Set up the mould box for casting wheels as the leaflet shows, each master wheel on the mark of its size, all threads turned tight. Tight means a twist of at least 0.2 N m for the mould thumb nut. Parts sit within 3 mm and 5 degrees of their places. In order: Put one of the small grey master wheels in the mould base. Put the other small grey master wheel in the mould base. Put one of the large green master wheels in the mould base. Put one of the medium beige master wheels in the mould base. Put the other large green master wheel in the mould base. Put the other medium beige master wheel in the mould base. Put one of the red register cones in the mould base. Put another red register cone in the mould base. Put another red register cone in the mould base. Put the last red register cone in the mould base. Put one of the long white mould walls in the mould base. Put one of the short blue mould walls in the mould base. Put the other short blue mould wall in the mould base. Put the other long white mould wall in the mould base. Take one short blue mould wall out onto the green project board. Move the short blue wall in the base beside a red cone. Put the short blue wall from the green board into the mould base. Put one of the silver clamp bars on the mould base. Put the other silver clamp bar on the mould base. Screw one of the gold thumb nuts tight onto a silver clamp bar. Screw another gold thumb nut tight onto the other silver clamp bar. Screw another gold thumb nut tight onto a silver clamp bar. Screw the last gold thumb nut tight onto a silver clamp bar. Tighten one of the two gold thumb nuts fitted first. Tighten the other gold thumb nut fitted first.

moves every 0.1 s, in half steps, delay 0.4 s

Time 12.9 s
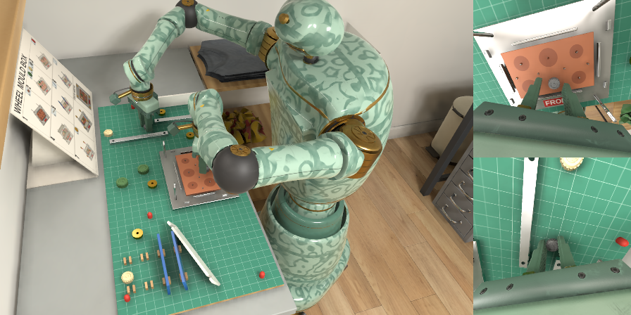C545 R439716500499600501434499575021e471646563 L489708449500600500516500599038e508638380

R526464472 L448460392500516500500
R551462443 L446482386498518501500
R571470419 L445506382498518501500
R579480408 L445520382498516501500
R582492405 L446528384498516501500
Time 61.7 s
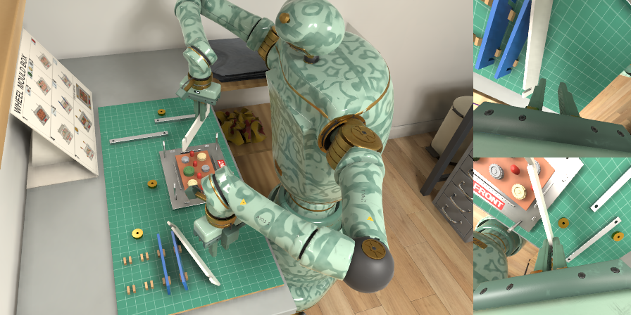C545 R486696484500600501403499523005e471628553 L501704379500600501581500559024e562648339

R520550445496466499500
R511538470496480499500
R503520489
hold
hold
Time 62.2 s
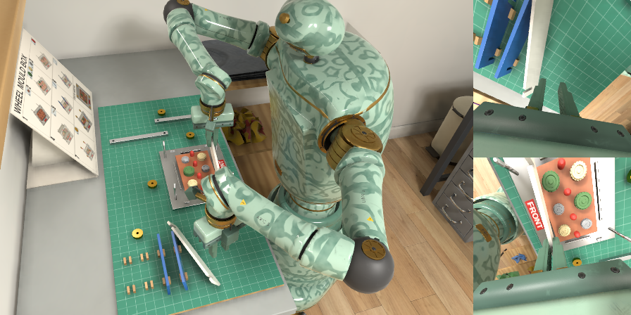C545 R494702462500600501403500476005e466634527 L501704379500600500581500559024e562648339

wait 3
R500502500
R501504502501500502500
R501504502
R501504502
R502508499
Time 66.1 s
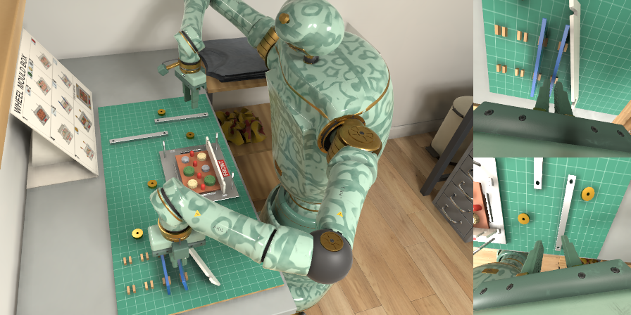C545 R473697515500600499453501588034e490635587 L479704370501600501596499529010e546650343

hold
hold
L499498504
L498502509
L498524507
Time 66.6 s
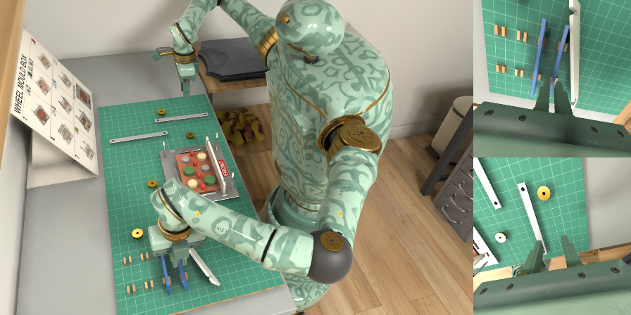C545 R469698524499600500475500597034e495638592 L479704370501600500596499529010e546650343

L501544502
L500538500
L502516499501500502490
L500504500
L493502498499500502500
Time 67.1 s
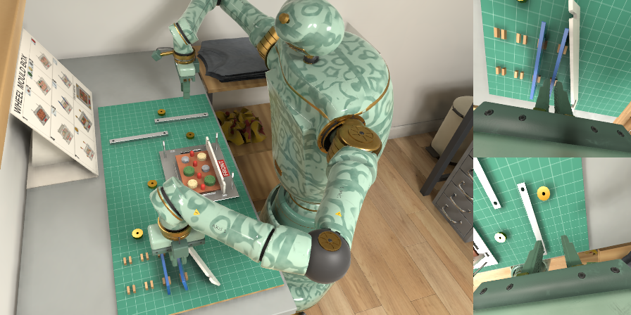C545 R469698524499600500474500597034e495638592 L478708372501600500596499529010e545652344

hold
L493500498
L493488498
L493470498
L493440498
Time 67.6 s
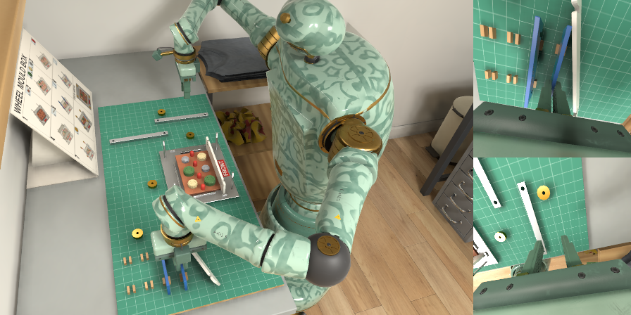C545 R470698524499600500474500597034e495638592 L480711372502600501596498528005e546653343

L493422504
L496428538
L495440574
L494448599
L493452610
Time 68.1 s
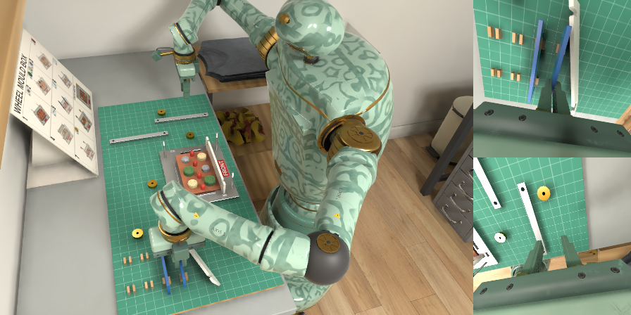C545 R469698524499600500475500597034e495638592 L478703372500600500596499528005e546649344

L493468618
L494486622
L492492624
L492490624
L492502622
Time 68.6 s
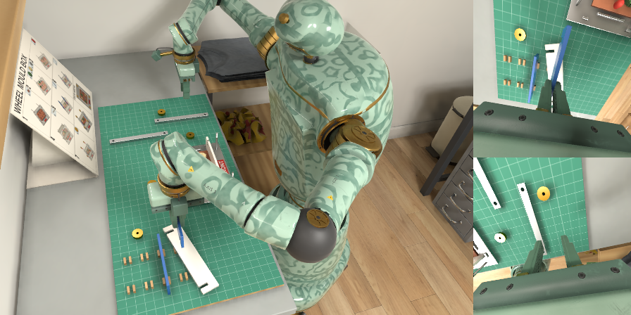C545 R469698524499600500474500597034e494638592 L477689393500600500596500528005e534639352

L492522616
L495562595
L497590571
L496580547
L498550530
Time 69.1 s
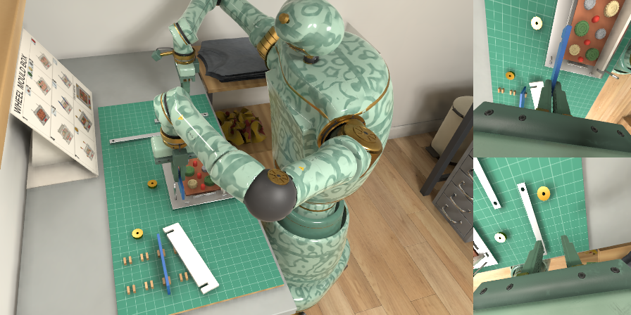C545 R469698524499600500474500597034e495638592 L475688425501600499596499528005e517634369

L500524515
hold
hold
hold
L501498496
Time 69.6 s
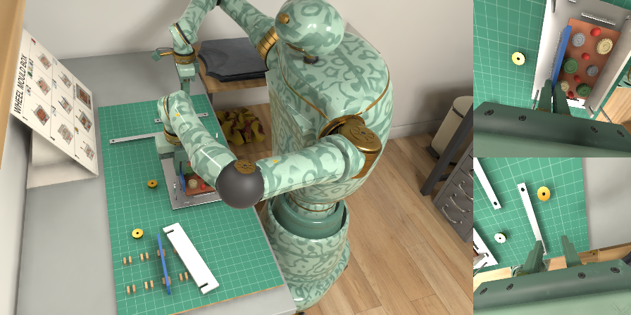C545 R469698524499600500474500597034e495638592 L474705440501600500596499528005e509643376

L502500493
L503502495
L501506498
L500508500
L500510500
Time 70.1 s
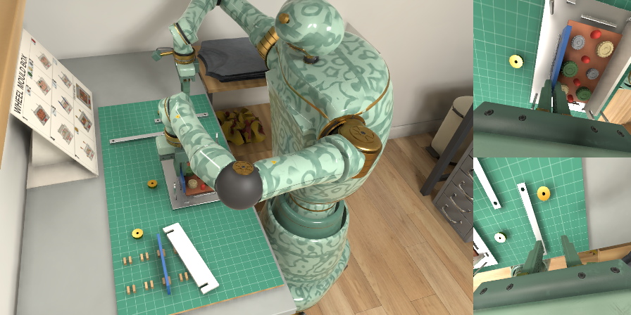C545 R469698524499600500474500597034e495638592 L474705439501600500596499528005e510643376

L502512501
L502510501
L500506500
hold
hold
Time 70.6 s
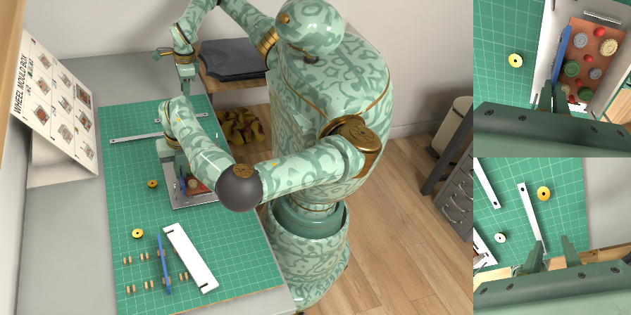C545 R469698524499600500474500597034e495638592 L474707439501600500596499528005e509645376

hold
L502500499500500500513
hold
hold
hold
hold
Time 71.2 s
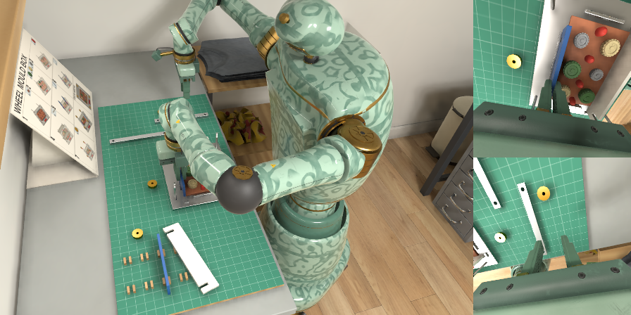C545 R469698524499600500474500597034e495638592 L474708439501600501596499528005e509646375

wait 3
L500486500
L500466500
L501454496501500502506
L502452483
L499452459
L497452428
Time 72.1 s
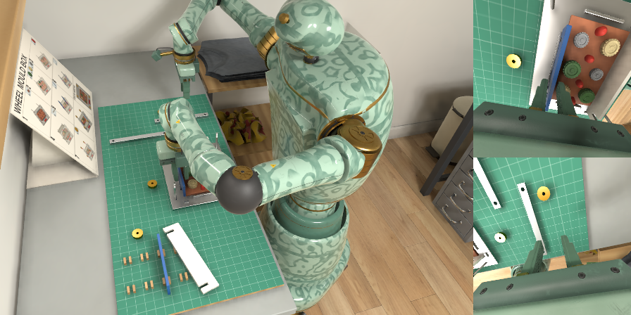C545 R469698524499600500474500597034e495638592 L474707439501600501596499528018e510644375

L496468402
L495498383499500498500
L495520373
L494526371
L494524371
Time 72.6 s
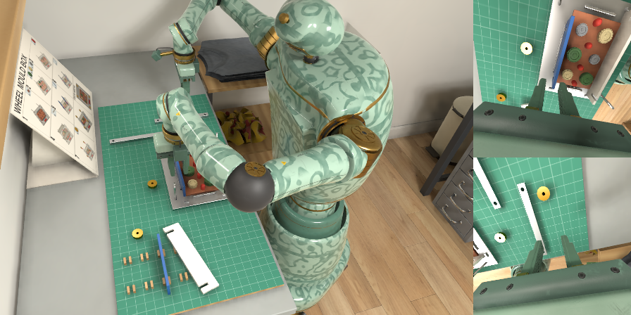C545 R469698524499600500474500597034e495638592 L473695428500600501596500528024e518638366

L494524371
L495522375
L495522381
L496518402
L498512430
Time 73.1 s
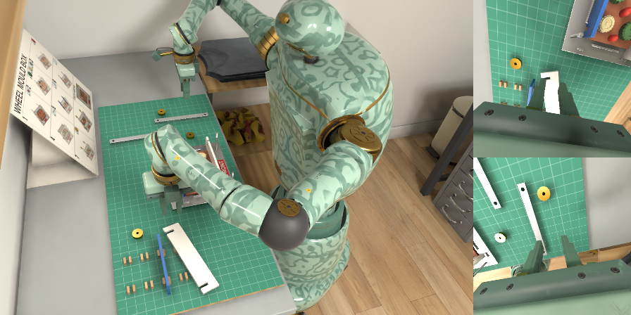C545 R469698524499600500474500597034e495638592 L472699395501600501596499528024e532646351

L498506463
L500500485
L499498498498500501500
hold
L501500502
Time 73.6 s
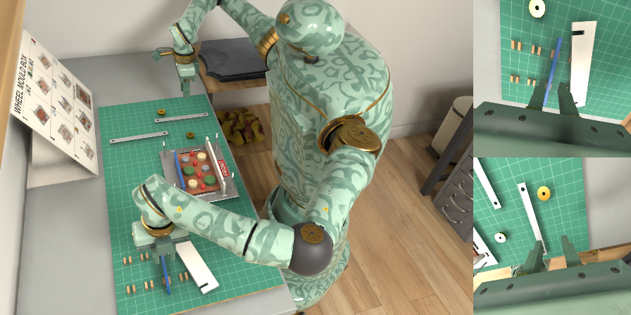C545 R469698524499600500474500597034e495638592 L470704370501600501596499528024e539651347

L501504502
L501510502
L500522500498500501500
L500534500
L502532499
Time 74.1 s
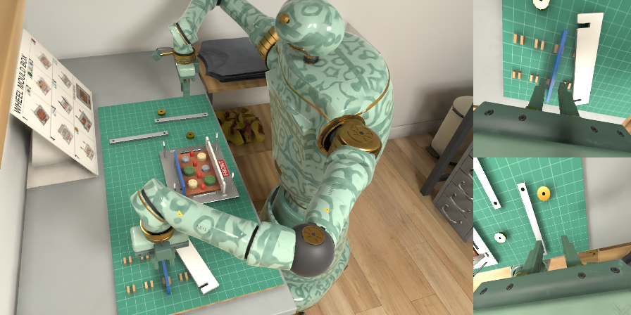C545 R469698524499600500474500597034e495638592 L470704370500600500596499528024e539651347

L502518501
L502504499500500500476
hold
hold
hold
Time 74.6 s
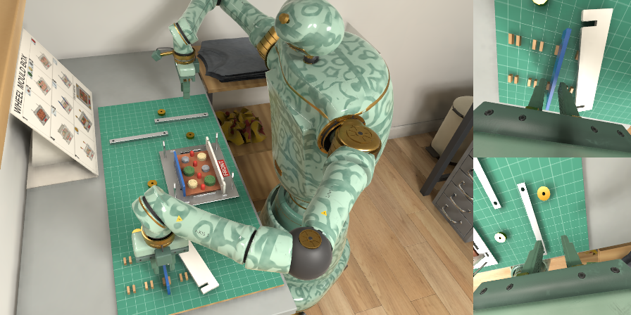C545 R469698524499600500474500597034e495638592 L470711370500600500596500528024e539654347

L501490502
L501476502
L505452511501492502500
L513428532500476500500
L525426560500456500500
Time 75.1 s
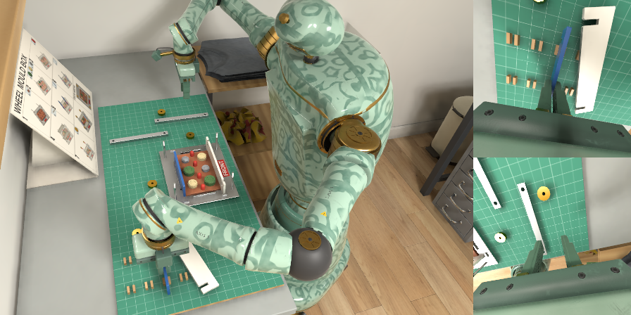C545 R469698524499600500474500597034e495638592 L470711370501600500596499528005e539654347

L534446588500438500500
L543464604502426499500e492442515
L547474614503420497500
L548476615503416497500
L548478615502416499500
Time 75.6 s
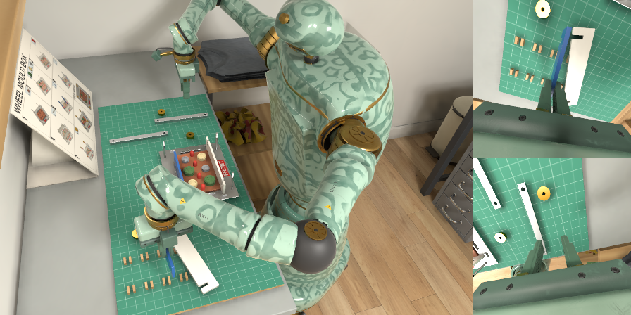C545 R469698524499600500474500597034e495638592 L473697378499600499587501549005e539644347

L547476614502418499500
L548472615502418499500
L547482612502420499500
L542504602502428499500
L531528577504446499500
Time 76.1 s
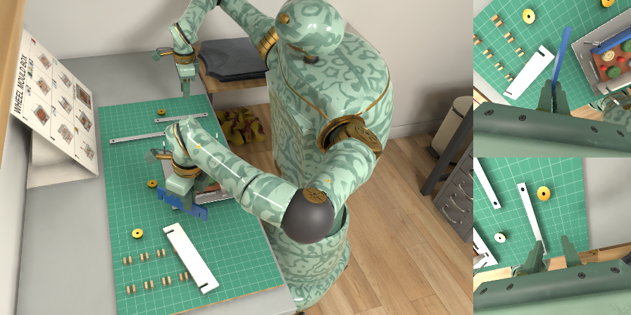C545 R469698524499600500474500597034e494638592 L485691407500600499533501594005e534628355

L517544541504470499500
L508542514502488499500
L503522503
hold
hold
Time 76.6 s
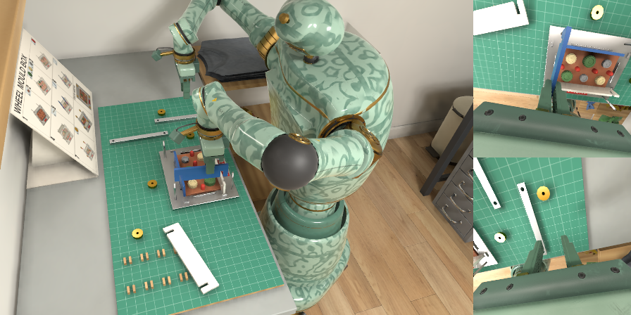C545 R469698524499600500474500597034e494638592 L495692431501600500474500597005e526617368

hold
L502502499
L502504501
L502506501
L502506499
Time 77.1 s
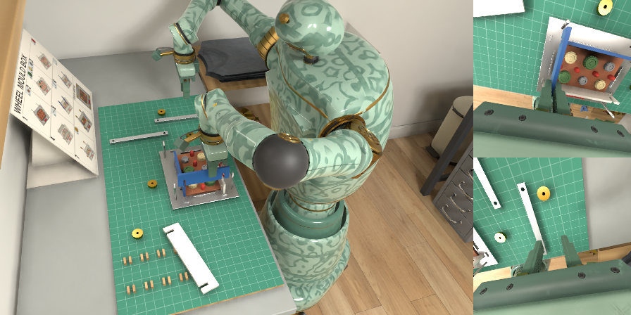C545 R469698524499600500474500597034e495638592 L496696432501600500472500596005e525618369

L502506499
L500508500
L501512502
L501518502
L502522499
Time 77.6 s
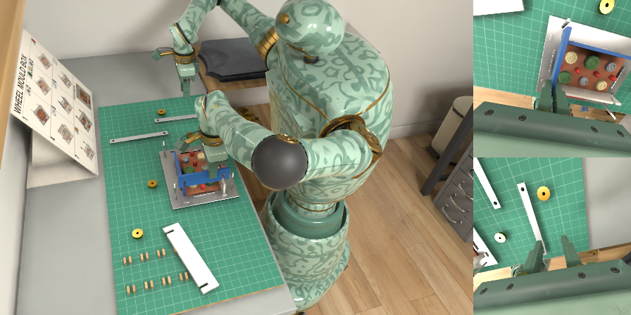C545 R469698524499600500474500597034e495638592 L496697432501600500472500596005e524619369

L502522499
L502516499
L502512499
L500514500
L500518500
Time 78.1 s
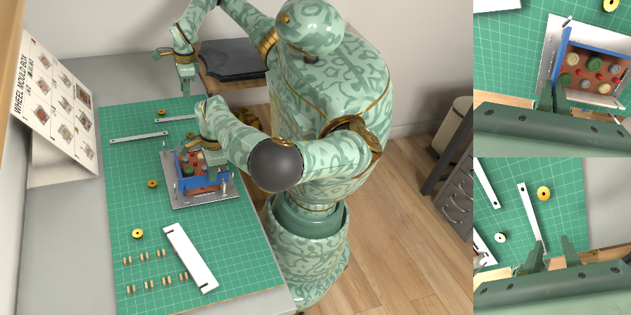C545 R469698524499600500474500597034e495638592 L496702432501600500472500596005e522622369

L500518500
L502514499501500502500
L502510501
L502510499
L500506500
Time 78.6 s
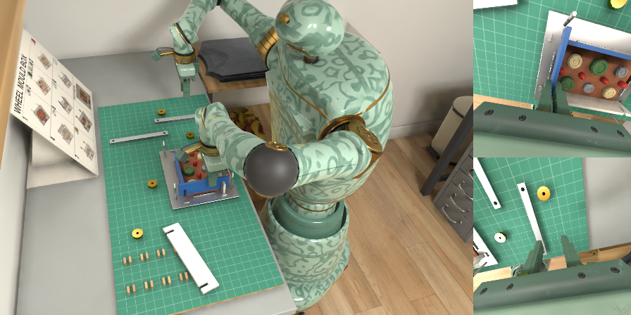C545 R469698524499600500474500597034e495638592 L496706432501600500472500596005e521625369

hold
hold
L500502500500500500513
L500500500
hold
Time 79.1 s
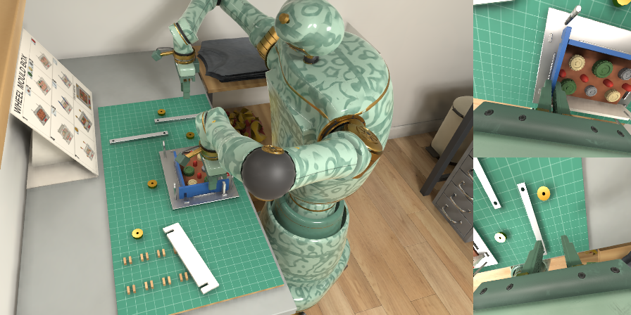C545 R469698524499600500474500597034e495638592 L496709432501600501472500596005e520626369

hold
hold
hold
hold
hold
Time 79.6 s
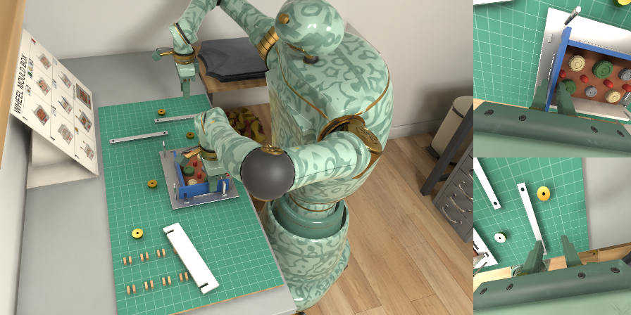C545 R469698524499600500474500597034e495638592 L496709432501600501472500596018e520626369

L502486499
L502466499
L500458492498506501506
L496468478500518500500
L486484448500538500500
L476494413500564500500
L472500388500584500500
